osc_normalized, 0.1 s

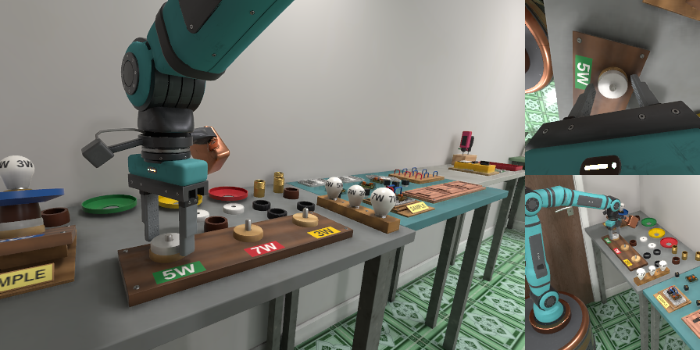R 602 169 798, 0 0 -100, 87 50 0, 64. Camera 226 237 978, 84 -50 -21, -50 -87 5

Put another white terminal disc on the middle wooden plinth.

[0.003, -0.001, 0.027, 0.000, 0.000, 0.000, -0.16]
